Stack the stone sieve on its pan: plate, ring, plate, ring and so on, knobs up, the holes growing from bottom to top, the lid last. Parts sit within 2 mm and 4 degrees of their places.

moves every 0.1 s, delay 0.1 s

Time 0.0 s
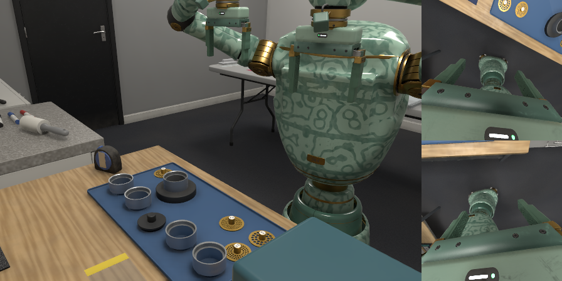C522 R511536497500600500423500564110e475511553 L553544419500600500423500564110e624502408

hold
B501499499
B503498496
R500500500 L500500500 B506496492
B509494487
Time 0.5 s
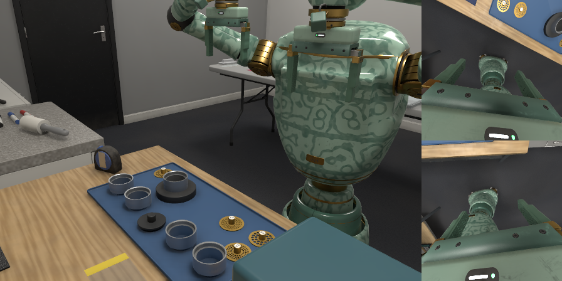C522 R509536498500600500424500565110e474511554 L551544419500600500424500565110e621502407

B512492483
B514491480
L500499501 B516489476
B519487473
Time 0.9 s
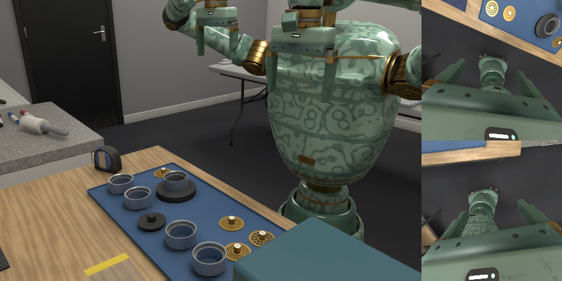C522 R502536501500600500427500569110e471511558 L540544420500600500427500569110e611503406

B521486470
R499500501 B522485468
B524484466
B525483465
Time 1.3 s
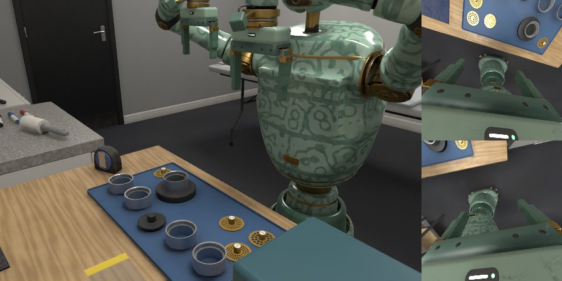C522 R490536508500600500434500575110e464511567 L520544424500600500434500575110e591502403

B525482464
B525482464
B525483464
B524483465
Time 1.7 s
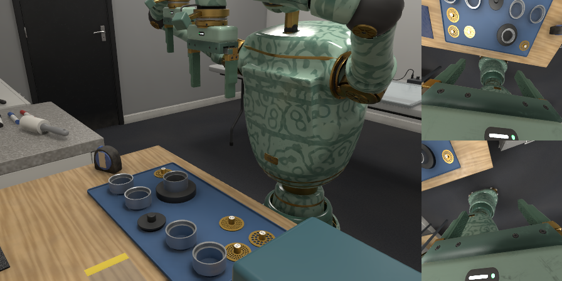C522 R475536517500600500442500581110e456511579 L497544431500600500442500581110e565502403

B524484466
B523485468
B521486470
B518487473
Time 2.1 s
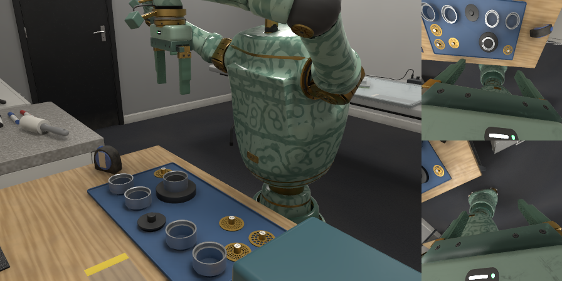C522 R463536527500600500450500587110e450511591 L476544439500600500450500587110e541502404

B516488476
B514490480
B512492483
B509494487
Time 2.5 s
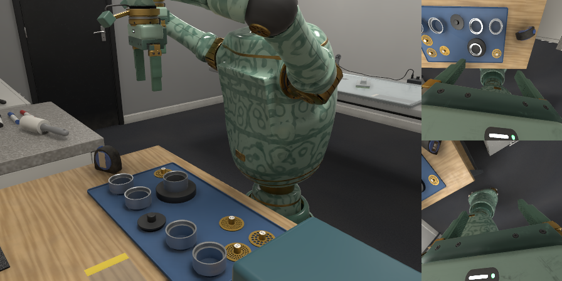C522 R456536535500600500456500590110e446511600 L462544446500600500456500590110e524502408

B506496492
hold
hold
hold
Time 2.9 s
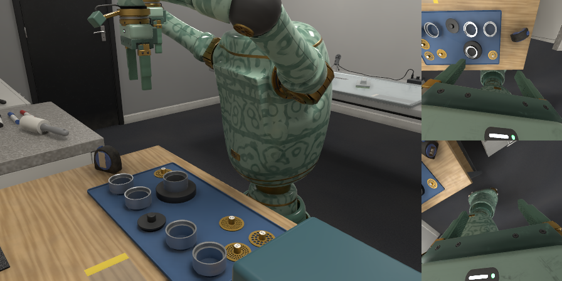C522 R453536537500600500458500591110e445511603 L458544449500600500458500591110e518502409

hold
hold
R501498500 L501498500
R502493501e504492502 L502493500e504489503
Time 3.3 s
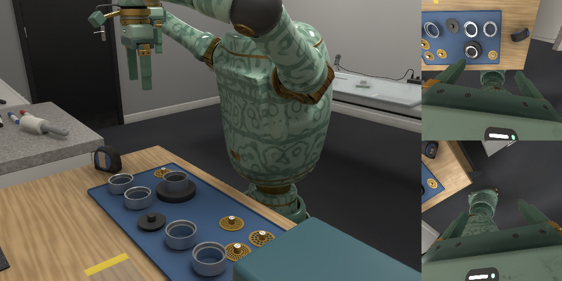C522 R453536537500600500458500591110e445511603 L458544449500600500458500591110e518502409

R502486501e507483504 L502485501e507479507
R503478501e510475504 L502477502500500501500e508472509
R503473501500500501500e511472503 L502472501e508471510
R501473500e510473502 L501473500e506473509
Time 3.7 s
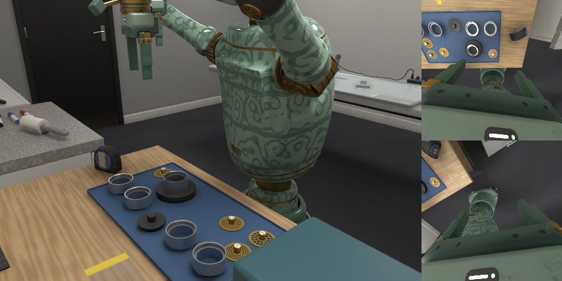C522 R454529538500600500458500591110e448504604 L459537449500600500458500591110e520495411

R500476500e508475502 L501476500e504476508
R500477501e508475503 L500477500e504476507
R500477501e508475503 L500477500e504476507
R500477500e507475502 L500477500e504476507
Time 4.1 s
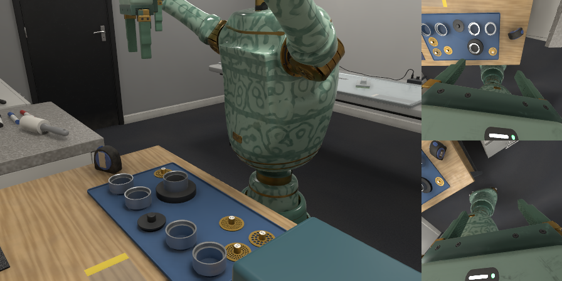C522 R454519538499600500458500591110e451493605 L459526449500600500458500591110e523484415

R500478499e507475501 L500478500e503477506
R499478499e507475501 L500479500e502478506
R500480500e506477501 L500480500e502480505
R500483500500500500500e504480502 L500484500e501482503
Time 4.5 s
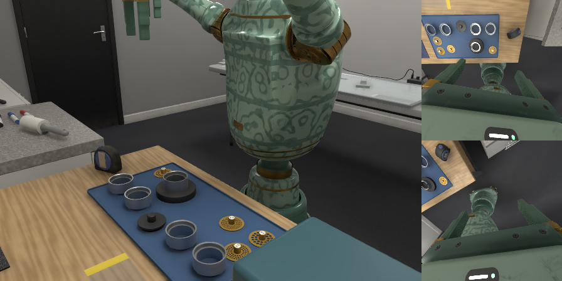C522 R454509537499600500458500591110e454482605 L459517449500600500458500591110e524474417

R499490500e502485502 L499490499e500487502
Re501493501 L499497499e499495501
hold
hold
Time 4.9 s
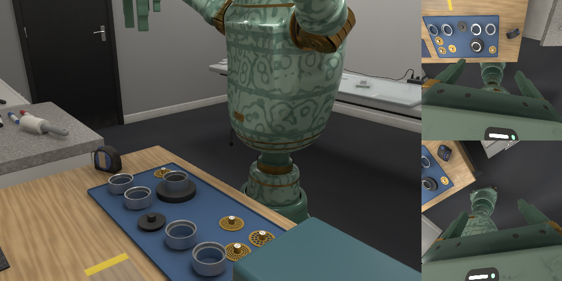C522 R454506537500600500458500591110e456476606 L459514448500600500458500591110e524469418

L501498500500500500500
hold
R501499500 L504503498500500500460
L510513492499500500460
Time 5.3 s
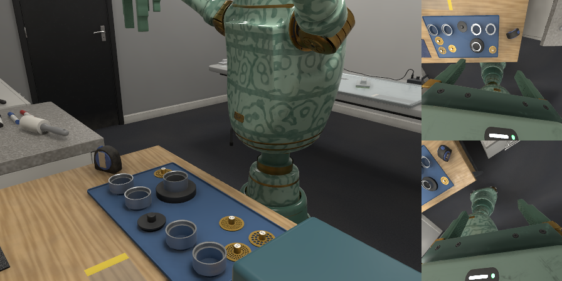C522 R454506537499600500458500591110e456476606 L459514448500600500458500591110e524469418

L517524485499500500460
L523533479500500500460
L526538477501500500460
L527540476500500499487
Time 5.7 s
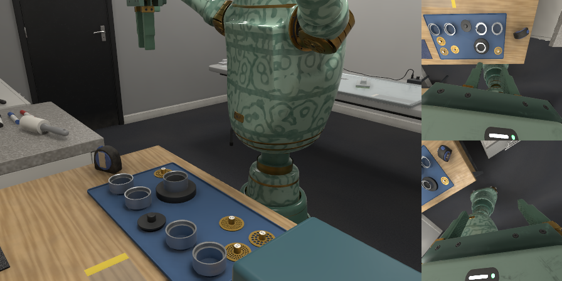C522 R454506537500600500458500591110e456476606 L466526441500600500458500591030e529473410

L527539476
L527539477
L527539477
L527539476
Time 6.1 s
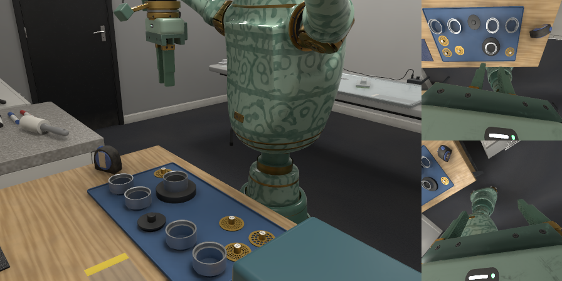C522 R453506537500600500458500591110e456476606 L477543431500600499458501591028e540484399

L527540476
L527540476
L527540476
L527539476
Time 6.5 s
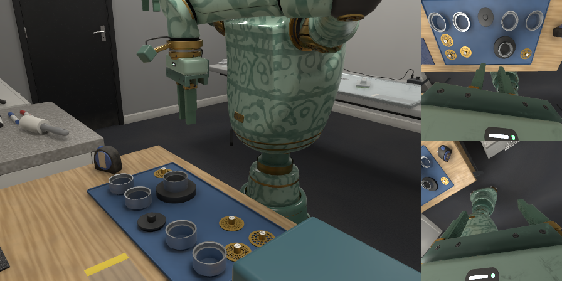C522 R453506537500600500458500591110e456476606 L488560421500600500458501591028e551495391

L527539476
L527540476
L527540476
L527540476
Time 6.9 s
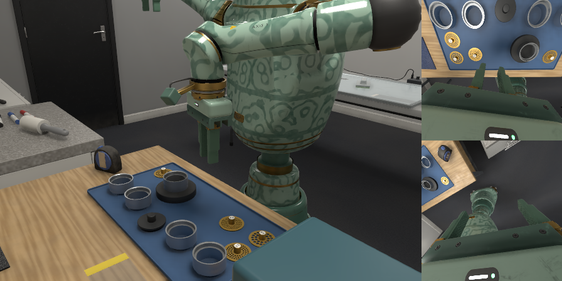C522 R454506537500600500458500591110e456476606 L499577411500600500458500591028e564506387

L526538478
L523533480
L517524485
L509512492
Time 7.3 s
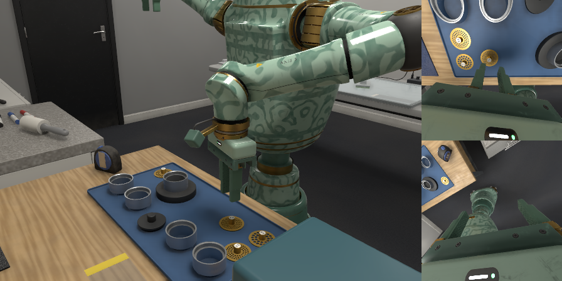C522 R454506537499600500458500591110e456476606 L509592401500600500458500591028e575514387

hold
hold
hold
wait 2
L499499501
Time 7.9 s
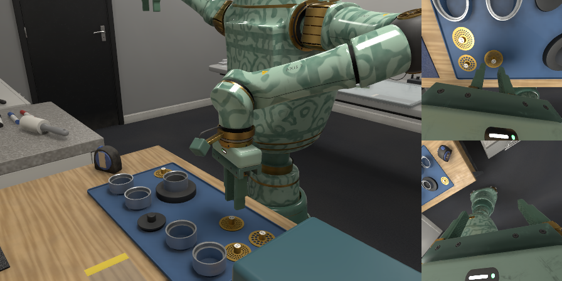C522 R454506537499600500458500591110e456476606 L510594400500600500458501591028e577515388

hold
hold
hold
L499515501
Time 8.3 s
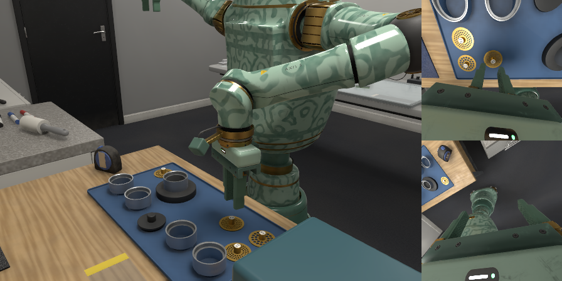C522 R454506537499600500458500591110e456476606 L510593400500600500458501591028e577515388

L498528502
R500500500500500499500 L498528501
L499519500
L500509500
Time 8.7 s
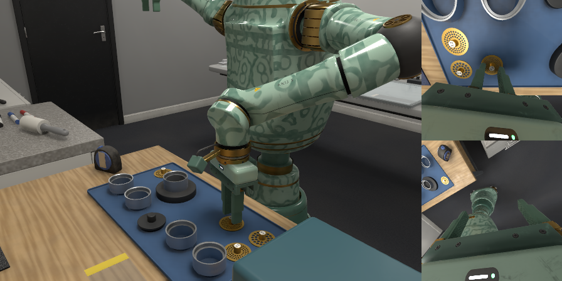C522 R453506537500600500458500591110e456476606 L509603401501600500458500591028e573517387

hold
hold
hold
L501500500501500500472
hold
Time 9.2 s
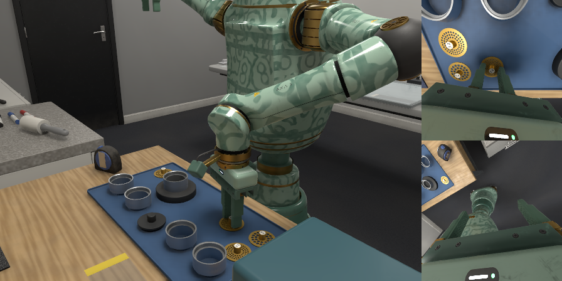C522 R454506537500600500458500591110e456476606 L509604401500600500458500591028e572517387

L500500500500500500500
L500500500
L500498501
L500489501
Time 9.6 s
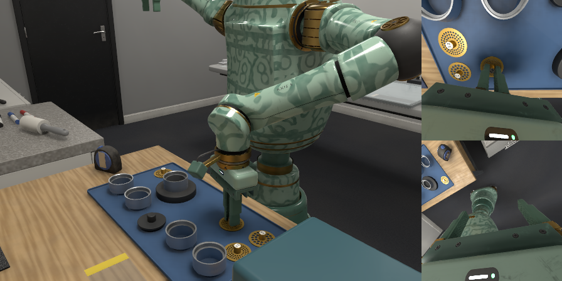C522 R454506537500600500458500591110e456476606 L509605401500600500458500591012e572517387

L498479502
L490477510e495490499
L480480520
L472483528
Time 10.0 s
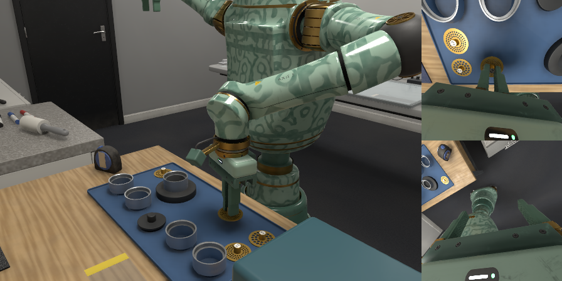C522 R454506537500600500458500591110e456476606 L507598402500600500458500591012e573515387

L468485531
L467487532
L467489533
L466491534
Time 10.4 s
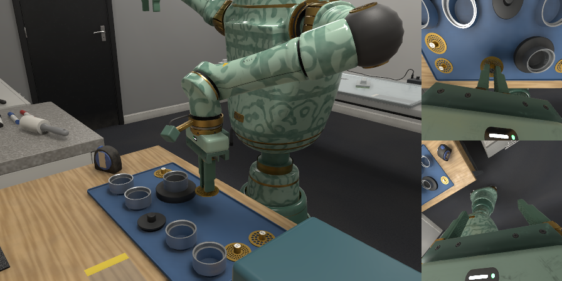C522 R453506537500600500458500591110e455476606 L495592415501600500458501591012e557512388

L466494533
L469498530e460495513
L475501525e467497513
L486501515
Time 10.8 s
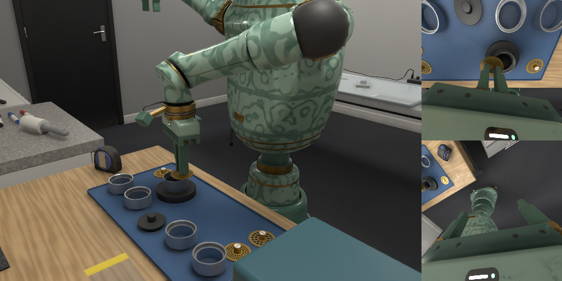C522 R453506537500600500458500591110e455476606 L481589429501600500458501591012e539510393

hold
hold
hold
hold
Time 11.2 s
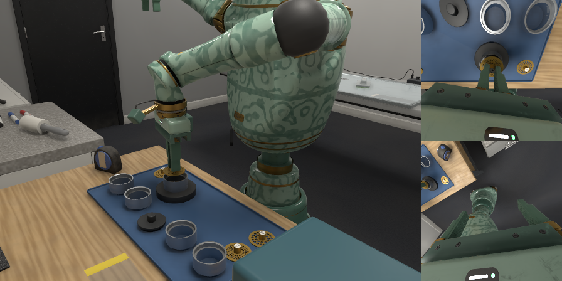C522 R454506537500600500458500591110e455476606 L477590433501600500458500591012e534510395

hold
L501501501
L501503501
L502504501
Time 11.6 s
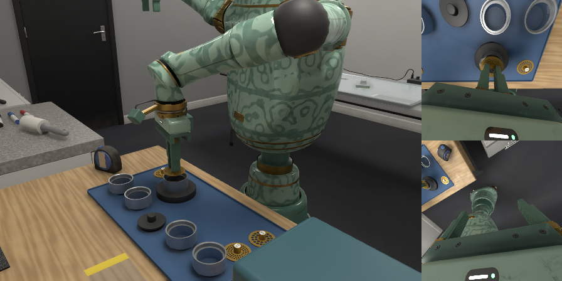C522 R454506537500600500458500591110e455476606 L477590433501600500458500591012e534510395

L502505500500500501500
L501505500
L501505500
L501505501
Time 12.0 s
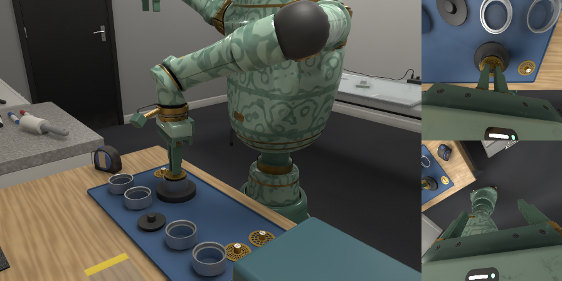C522 R454506537500600500458500591110e455476606 L478592433500600500458500591012e534511395

L501506500
L500506500
L500505500
hold
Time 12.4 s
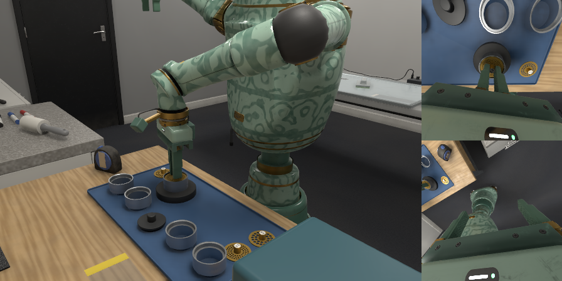C522 R454506537500600500458500591110e455476606 L478595433500600500458500591012e534513395

L501501500
hold
hold
L500500500
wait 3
L501500500500500500512
hold
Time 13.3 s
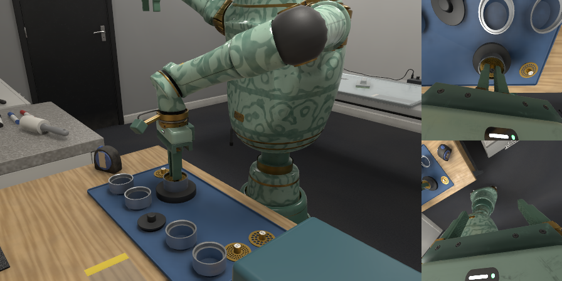C522 R454506537500600500458500591110e455476606 L478595433500600500458500591012e534513395

hold
hold
L500496500
L500488501
L497482499500502500500
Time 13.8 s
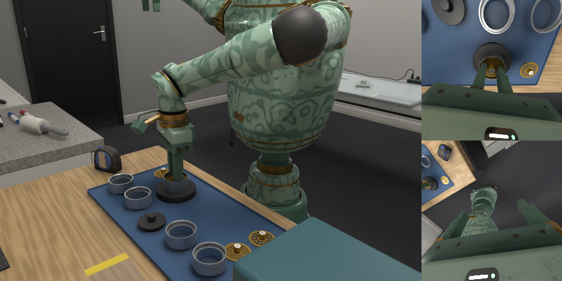C522 R454506537500600500458500591110e455476606 L478595433500600500458500591024e534513395

L489486493500509500500
L481494487500515500500
L476500484500518500500
L474502482500518500500
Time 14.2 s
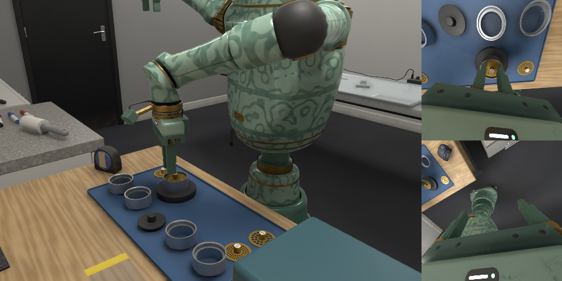C522 R454506537500600500458500591110e455476606 L474590430500600500469500595024e533511395

L474503482500518500500
L475503483499518500500
L478503485499518500500
L482503488500515501500
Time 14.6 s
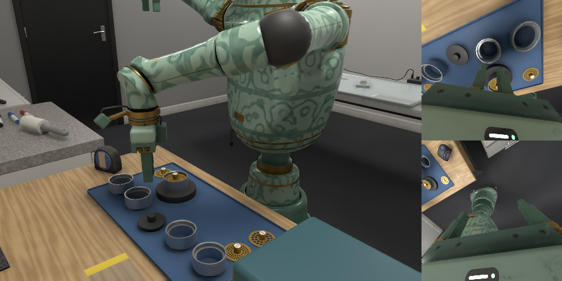C522 R454506537500600500458500591110e455476606 L463591423501600500495500600024e527514398

L490501493500509501500
hold
hold
hold
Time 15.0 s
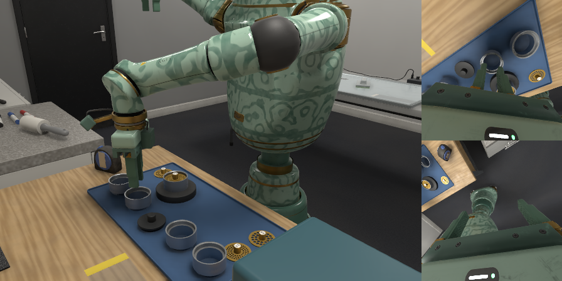C522 R454506537500600500458500591110e455476606 L458592420500600501509499600024e525517400

hold
L500502500500500500540
L501505500500500500540
L501507501499500500532
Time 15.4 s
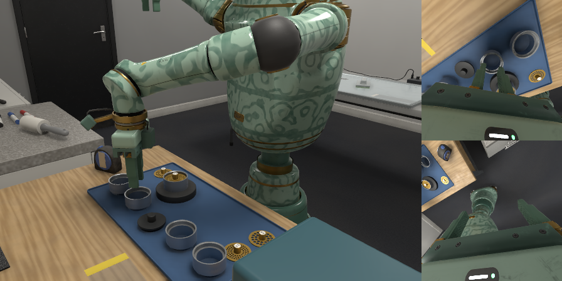C522 R454506537500600500458500591110e455476606 L458592420500600500509500600041e525517400

L501508500
L500508501
L500510500
L500517500
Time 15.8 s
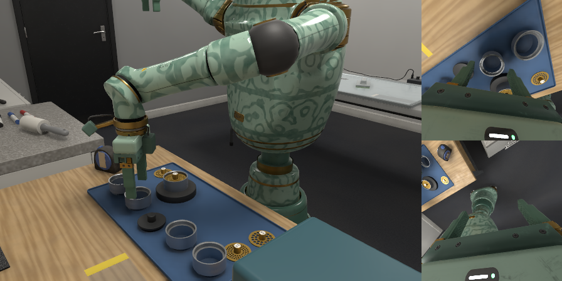C522 R454506537500600500458500591110e455476606 L458596420500600500509500600073e524519400

L501522500
L501516501
hold
hold
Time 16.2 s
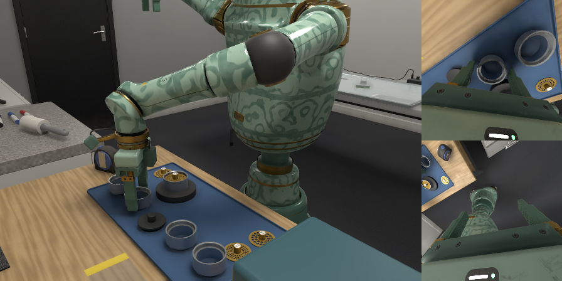C522 R453506537500600500458500591110e455476606 L458603420500600500509500600073e523523401

hold
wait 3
L501499499
hold
hold
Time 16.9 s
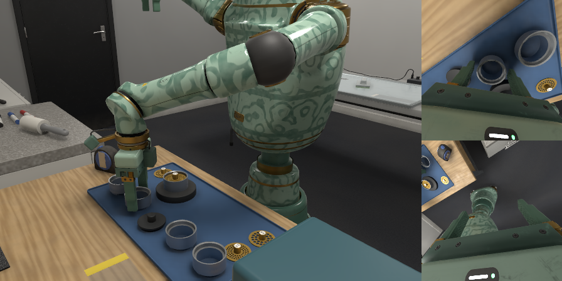C522 R454506537500600500458500591110e455476606 L458603420500600500509500600073e523523401

L500500501
L500500501500500500460
L500500500500500500460
L501499500500500500460
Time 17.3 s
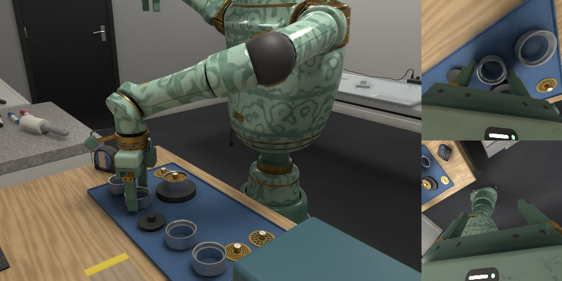C522 R454506537500600500458500591110e455476606 L458603420500600500509500600058e523523401

L501499500500500500490
L500498500500500500490
L500489500500500500490
L502478502
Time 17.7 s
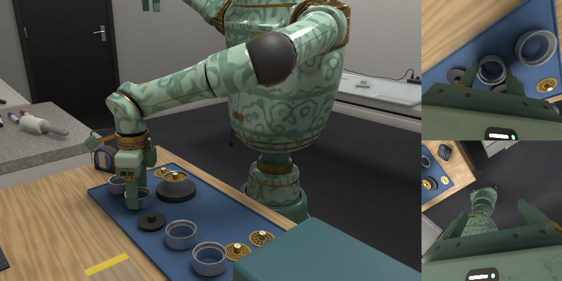C522 R454506537500600500458500591110e455476606 L458603420500600500509500600058e523523401

L510469507
L519466513
L530470520501499500500e520476488
L537478524
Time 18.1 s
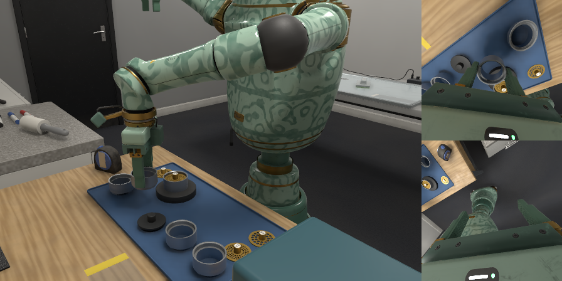C522 R453506537500600500458500591110e455476606 L463590423499600499509501600058e527516398

L537492524
L532504521
L519506513
hold
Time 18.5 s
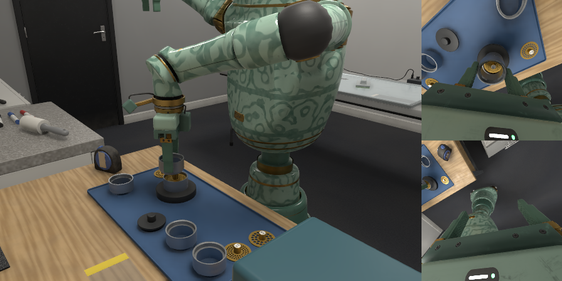C522 R454506537500600500458500591110e455476606 L477588432499600500508500600058e535511394

hold
hold
L501501501
L501503501
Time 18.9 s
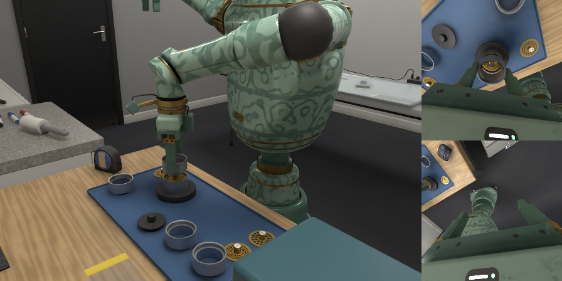C522 R454506537500600500458500591110e455476606 L478588433500600500508500600058e536511394

L501505500
L501505500
L501505500
L501506500
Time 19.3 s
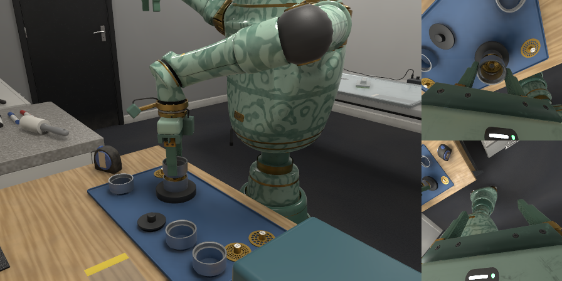C522 R454506537500600500458500591110e455476606 L478590433500600500508500600058e535512394

L500506500
L500505500
L500505500
L501504500
